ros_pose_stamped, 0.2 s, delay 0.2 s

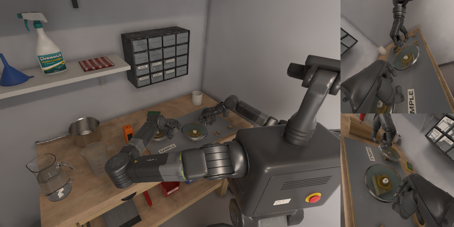R 535 71 89, 6 13 -99, 41 90 14, 0, tips 17 35 106, 19 56 108, 6 44 71, -10 40 64, -22 39 57. L 454 276 104, 12 -12 -98, -70 69 -18, 16, tips 17 -25 106, 17 -69 108, 6 -43 74, -10 -40 66, -21 -39 60. Base. Camera -356 409 836, 81 -11 -58, -14 -99 -1
right_pose: {position: {x: 0.5353, y: 0.0712, z: 0.0885}, orientation: {x: 0.213, y: 0.975, z: 0.068, w: 0.014}}
right_gripper: {position: 0.0000}
right_thumb: {thumb_x: 0.0172, thumb_y: 0.0349, thumb_z: 0.1063}
right_index: {index_x: 0.0186, index_y: 0.0558, index_z: 0.1078}
right_middle: {middle_x: 0.0062, middle_y: 0.0436, middle_z: 0.0715}
right_ring: {ring_x: -0.0097, ring_y: 0.0401, ring_z: 0.0637}
right_little: {little_x: -0.0217, little_y: 0.0390, little_z: 0.0573}
left_pose: {position: {x: 0.4539, y: 0.2756, z: 0.1036}, orientation: {x: -0.382, y: 0.920, z: -0.082, w: 0.033}}
left_gripper: {position: 0.0164}
left_thumb: {thumb_x: 0.0166, thumb_y: -0.0249, thumb_z: 0.1064}
left_index: {index_x: 0.0170, index_y: -0.0690, index_z: 0.1079}
left_middle: {middle_x: 0.0063, middle_y: -0.0435, middle_z: 0.0738}
left_ring: {ring_x: -0.0097, ring_y: -0.0404, ring_z: 0.0658}
left_little: {little_x: -0.0213, little_y: -0.0390, little_z: 0.0598}
base: {forward: 0.0000, left: 0.0000, turn_left: 0.000}

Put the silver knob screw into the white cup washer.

right_pose: {position: {x: 0.5244, y: 0.1322, z: 0.0749}, orientation: {x: 0.199, y: 0.978, z: 0.069, w: 0.013}}
right_thumb: {thumb_x: 0.0172, thumb_y: 0.0357, thumb_z: 0.1059}
right_index: {index_x: 0.0184, index_y: 0.0550, index_z: 0.1074}
right_middle: {middle_x: 0.0062, middle_y: 0.0436, middle_z: 0.0713}
right_little: {little_x: -0.0213, little_y: 0.0390, little_z: 0.0580}
left_pose: {position: {x: 0.4541, y: 0.2757, z: 0.1035}, orientation: {x: -0.382, y: 0.920, z: -0.082, w: 0.033}}
left_gripper: {position: 0.0162}
left_thumb: {thumb_x: 0.0165, thumb_y: -0.0250, thumb_z: 0.1064}
left_index: {index_x: 0.0168, index_y: -0.0690, index_z: 0.1078}
left_middle: {middle_x: 0.0063, middle_y: -0.0435, middle_z: 0.0740}
left_ring: {ring_x: -0.0097, ring_y: -0.0405, ring_z: 0.0653}
left_little: {little_x: -0.0205, little_y: -0.0389, little_z: 0.0592}
base: {forward: -0.0001, left: -0.0001, turn_left: 0.000}
